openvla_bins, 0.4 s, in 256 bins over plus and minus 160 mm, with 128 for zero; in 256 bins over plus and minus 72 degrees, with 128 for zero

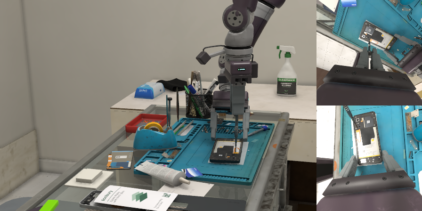R 192 82 1426, -9 93 -36, -98 -2 20, 74. L 194 7 1295, 3 96 27, -4 -27 96, 14. Base. Camera 486, -3 -96 -26

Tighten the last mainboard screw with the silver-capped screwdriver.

128 128 128 128 128 128 184 128 126 128 128 128 128 0 128 128 128
